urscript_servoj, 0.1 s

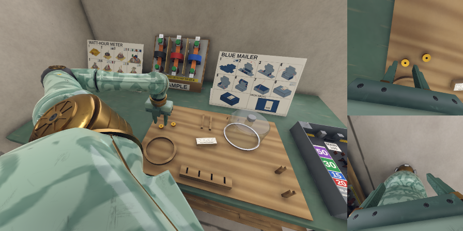R joints 28 23 -115 50 -161 26 -58, 167 -253 440, -1 0 -100, -63 -78 0, 110. L joints 118 107 -124 126 106 -99 97, 284 467 914, 0 1 -100, 69 -72 -1, 40. Torso joints 328. Base. Head 58 44. Camera 112 70 1368, 38 61 -69, 85 -52 0
servoj([0.4860, 0.4029, -2.0152, 0.8718, -2.8069, 0.4528, -1.0118]) # right
rq_move(0) # right
servoj([2.0645, 1.8602, -2.1724, 2.2069, 1.8562, -1.7281, 1.6882]) # left
rq_move(163) # left
set_torso([0.328])
set_base([0.000, 0.000, 0.0000])
set_head([1.0194, 0.7672])

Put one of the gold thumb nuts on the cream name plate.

servoj([2.0663, 1.8637, -2.1736, 2.2068, 1.8528, -1.7214, 1.6816]) # left
set_base([0.000, 0.000, 0.0001])
